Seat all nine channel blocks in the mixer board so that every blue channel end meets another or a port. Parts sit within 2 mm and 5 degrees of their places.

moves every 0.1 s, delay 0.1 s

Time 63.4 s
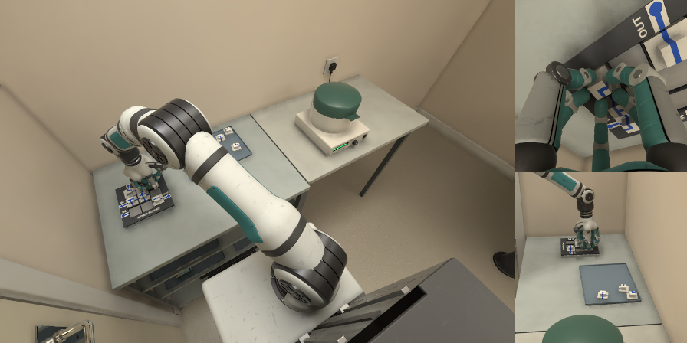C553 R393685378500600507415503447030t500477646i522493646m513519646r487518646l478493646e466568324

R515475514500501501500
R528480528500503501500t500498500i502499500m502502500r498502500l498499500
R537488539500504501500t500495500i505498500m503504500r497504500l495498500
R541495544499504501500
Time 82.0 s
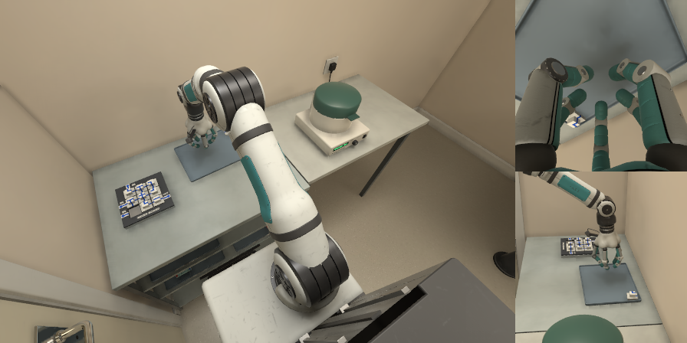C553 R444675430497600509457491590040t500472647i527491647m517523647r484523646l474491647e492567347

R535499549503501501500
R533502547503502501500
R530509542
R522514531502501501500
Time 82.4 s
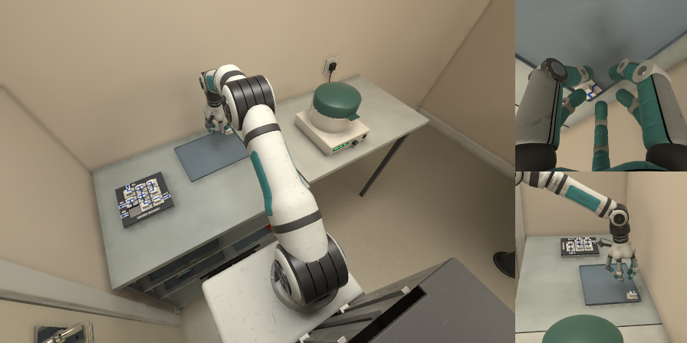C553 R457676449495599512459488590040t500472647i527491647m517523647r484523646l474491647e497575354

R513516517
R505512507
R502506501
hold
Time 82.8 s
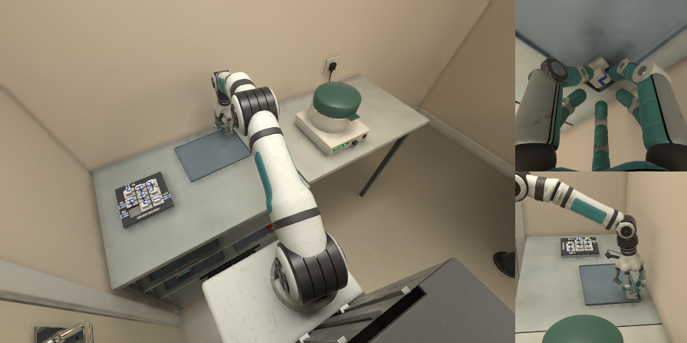C553 R463682458495599513460486591040t500472647i527491647m517523647r484523646l474491647e499585360

hold
hold
hold
R500504501
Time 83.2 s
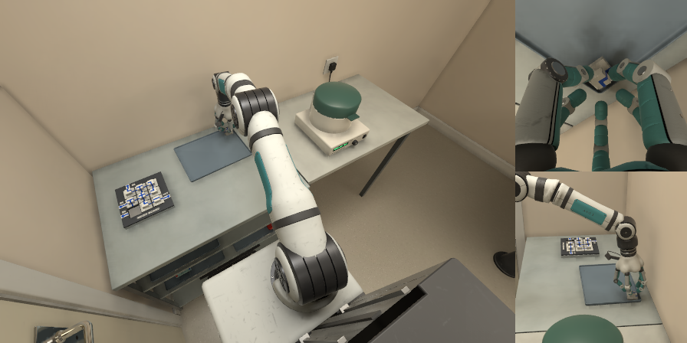C553 R463683458495599513460486591040t500472647i527491647m517523647r484523646l474491647e499584360

R500509501500500499500
R500511501
R500508500t500502500i497501500m499499500r500499501l502501500
R501504500t500505500i494502500m497496500r502497501l505502500
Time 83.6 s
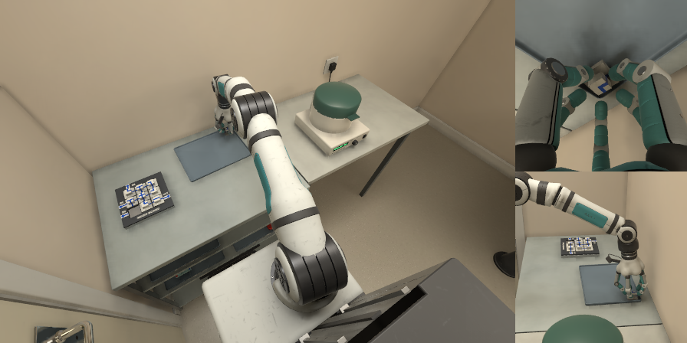C553 R463687459496599513460486591040t500472647i527491647m517523647r484523646l474491647e498588361

R501502499t500505500r503496500
Rt500505500i494502500m497496500r504495500l505502500
Rt500505500i494502500m497496500r504495500l505502500
Rt500505500i494502500m497496500r503495500l505502500
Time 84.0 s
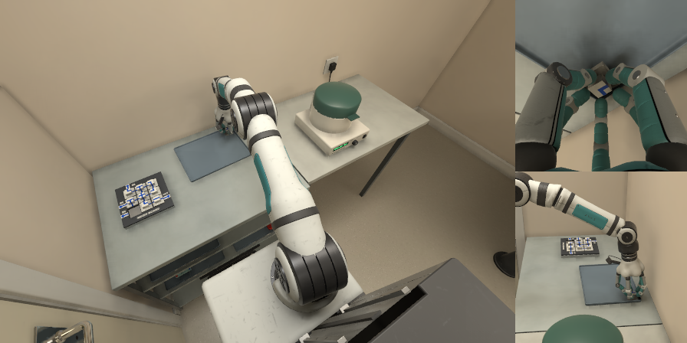C553 R463688459496599513460486591028t500479647i520494647m513518647r487518647l480493647e498588361

Rt500505500i494502500m497496500r504495500l505502500
Rt500501500i494502499m496495500r501499499l505502500
Rt500504498i494502496m497495497r504495496l505501497
Rt500510494i486504491m492489492r508488491l513504492
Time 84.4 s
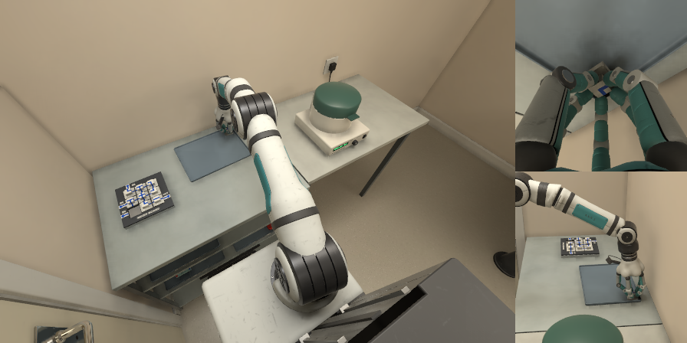C553 R463687459496599513460486591023t500481647i517495648m511516648r489516647l482495648e498588361

Rt500515491i480506486m488483487r512482488l520506487
R501497499t500515491i479507486m488483487r511482488l521506486
R501489499m490483488r510483489l521506487
R499478498i480506487
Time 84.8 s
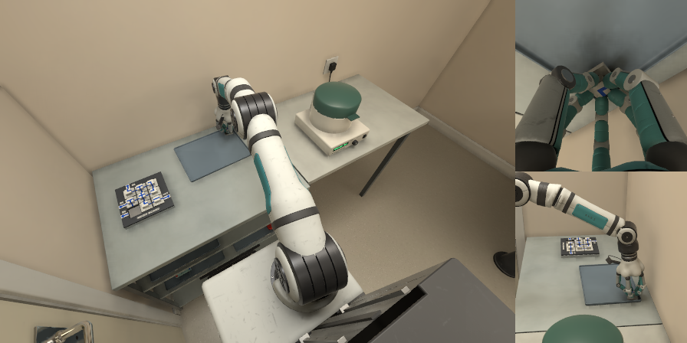C553 R463687459496599513460486591019t500482646i515496646m509515646r491514646l483495646e498588361

R495467493m491483489
R489462484
R479472469500499500500
R470486456500498500500
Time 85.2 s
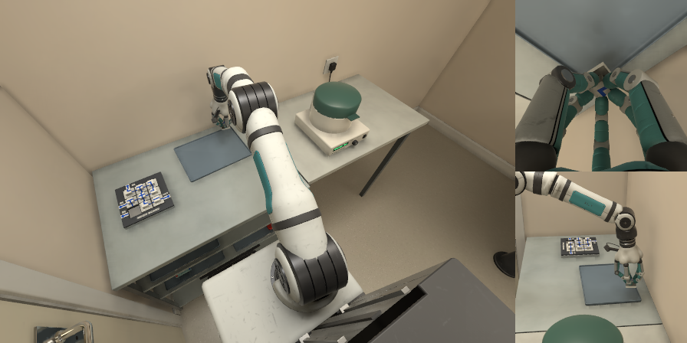C553 R459674454496599514460486590019t500482646i515496646m509515646r491514645l483495646e498579357

R466495451
R465497450500499500500i480505487m492483489r508483490
R466499450499498500500
R466499450
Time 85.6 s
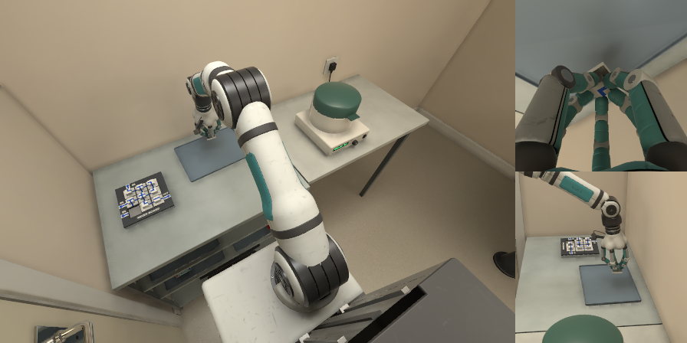C553 R443672431495599513457486589019t500482646i515495646m510514646r491514646l483495646e491563344

R466499451500499500500
R466499450500498500500
R466499450
R466499451499499501500
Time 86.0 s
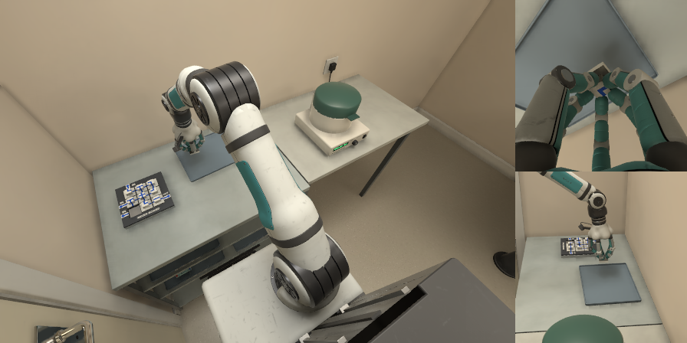C553 R428672409495599514455486588019t500482646i515495646m510514646r491514646l483495646e486556333

R466499451499498501500
R466499451m492483489r507483490l521505486
R466499451500498500500
R466498451
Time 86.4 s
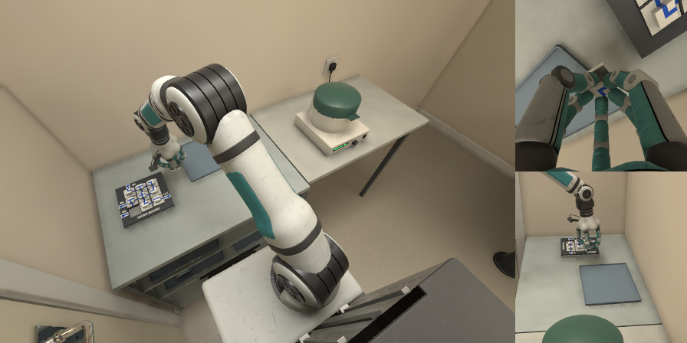C553 R414672390495599513454486588019t500482646i515495646m510514646r491514646l483495646e481554326

R467499450
R467499450499498500500
R466499451m493482490r506483491
R466499452500498501500
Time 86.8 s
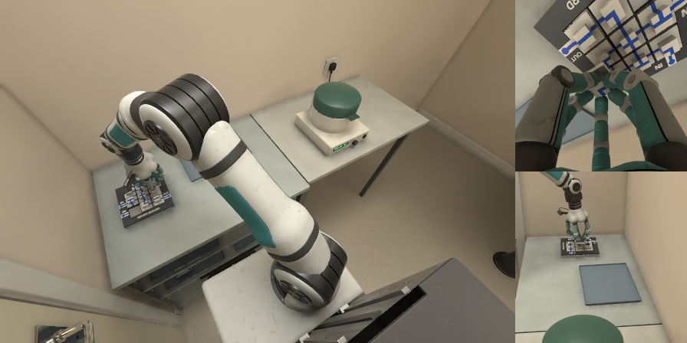C553 R398672366495599513451486586019t500482646i515495646m510514646r490514646l483495646e474553315

R469503455
R474507460
R483512473499499500500
R491514486
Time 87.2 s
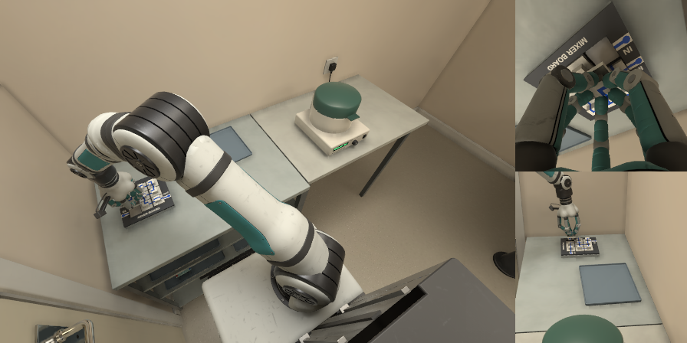C553 R386675350495599513450486585019t500481646i515495646m510514646r490514646l483494646e468556309

R498509496
R500502499
Rt500516491i479505487m494483489r505484491l522506486
hold
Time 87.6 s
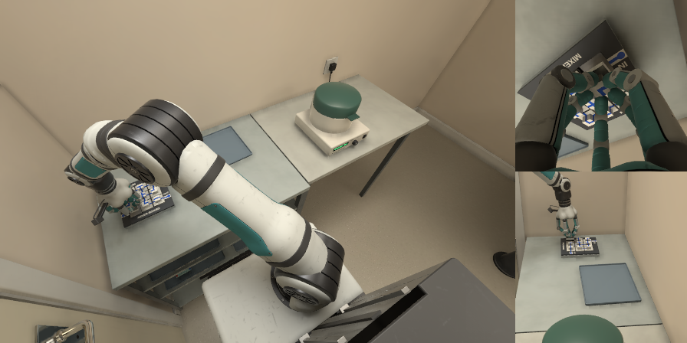C553 R385678349494599512450486585019t500481646i515495646m510514646r490514646l483494646e466557308

hold
R502505500
R502510500499499499500
R501512500
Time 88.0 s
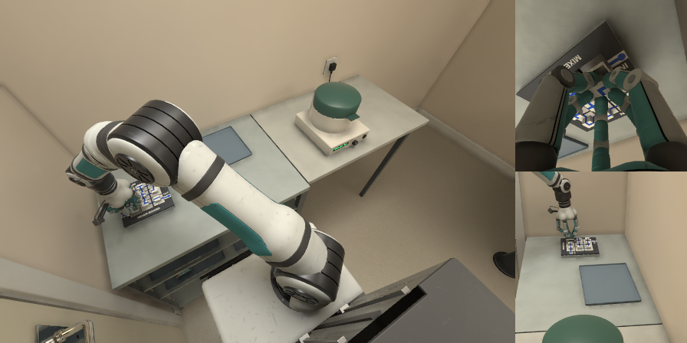C553 R385681349495599512449487585019t500481646i515495646m510514646r490514646l483494646e465559309

R500509500500500499500t500512493i484504491m495488493r505488494l517504490
R501508499t500504498i494501497m499495498r501496498l506502497
R502505499t500499500i501500500m501500500r499500500l499500500
R502502500
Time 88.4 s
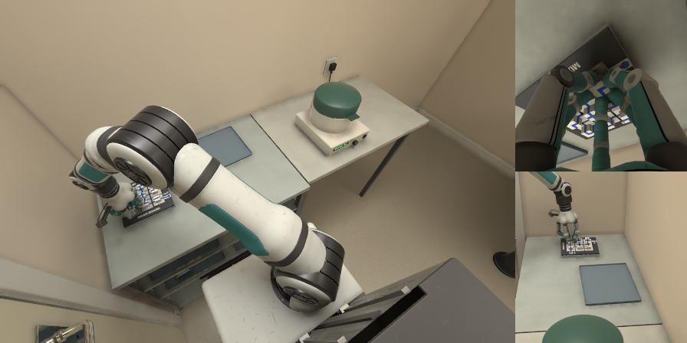C553 R385684349496599512449488585021t500481646i516494647m510515646r490514646l482494647e463561310

Rm501500500r499500500
Rt500500499i500500499m501500499r499501499l500500499
Rt500498499i502499499m502502499r498502499l498499499
hold
Rt500498500i502499500
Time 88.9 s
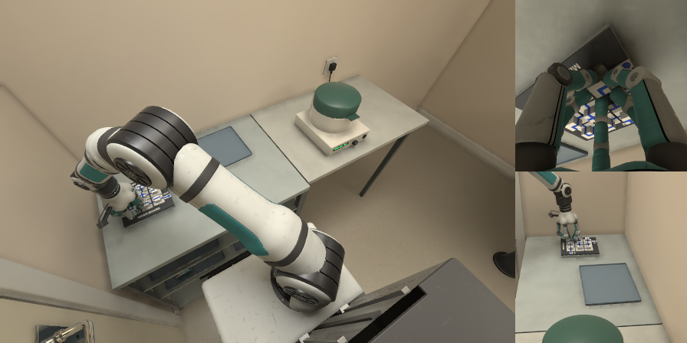C553 R385685349496599512449488585027t500478646i519493646m512517645r488517645l480493646e463561310

hold
Rt500500501r499501501
Rt500501500
Rt500501500
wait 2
R501489499
R501477500
R503462502i502500500m500501501l499500501
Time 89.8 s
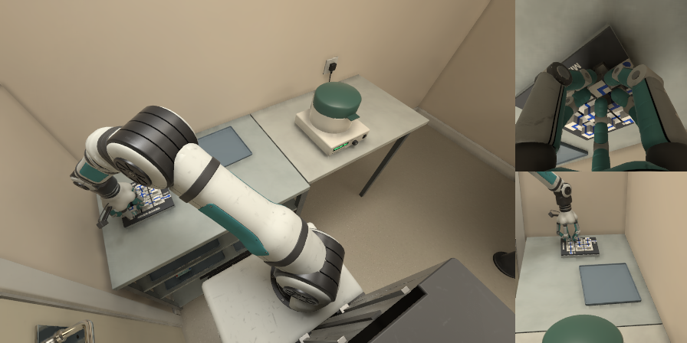C553 R385682349496599512449488585028t500478646i520493646m513517645r487518646l479493646e465559309

R508454506t500498500i504499500m502502501r499502500l497499501
R521457517498500500500t500494501i507498501m504505501r496505501l494498501
R534467529497500499500t500491500i509497500m505507500r495508500l491497500
R543477537496500498500t500489500i510497500m506509500r493509500l490497500
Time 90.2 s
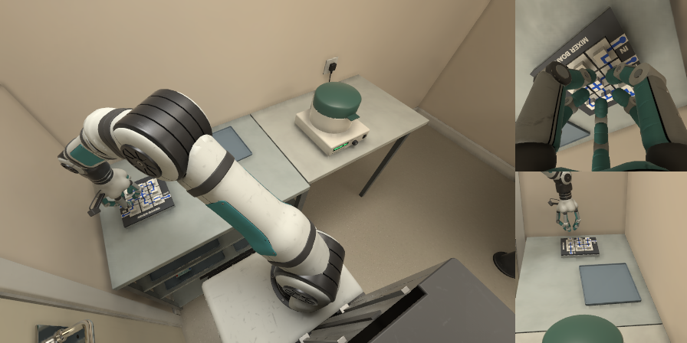C553 R391665354496599510449489585035t500474647i524492647m515520646r485521647l476492647e475550310

R546483539496500498500t500489500i511497500m507510500r493510500l489497500
R546487540496500499500t500491500i509497500m506508500r494508500l491497500
R545487539497500499500i506498500
R544488536497500498500
